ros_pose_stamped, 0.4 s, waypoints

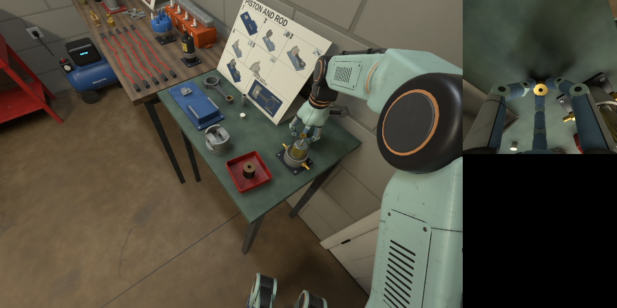R 559 146 18, 0 0 -100, -96 28 0, 19, tips 0 -16 146, 16 10 146, -16 9 146. Base. Camera 44 233 580, 52 18 -83, 33 -94 0
pose: {position: {x: 0.5588, y: 0.1456, z: 0.0175}, orientation: {x: -0.601, y: 0.800, z: -0.001, w: 0.002}}
gripper: {position: 0.0193}
thumb: {thumb_x: 0.0000, thumb_y: -0.0162, thumb_z: 0.1463}
index: {index_x: 0.0158, index_y: 0.0096, index_z: 0.1461}
middle: {middle_x: -0.0158, middle_y: 0.0091, middle_z: 0.1459}
base: {forward: 0.0000, left: 0.0000, turn_left: 0.000}

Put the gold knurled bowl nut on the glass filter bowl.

pose: {position: {x: 0.5293, y: 0.1495, z: 0.1038}, orientation: {x: -0.627, y: 0.779, z: 0.000, w: 0.000}}
gripper: {position: 0.0042}
thumb: {thumb_x: 0.0000, thumb_y: -0.0009, thumb_z: 0.1385}
index: {index_x: -0.0023, index_y: -0.0023, index_z: 0.1361}
middle: {middle_x: 0.0012, middle_y: -0.0002, middle_z: 0.1361}
base: {forward: -0.0001, left: 0.0000, turn_left: 0.000}
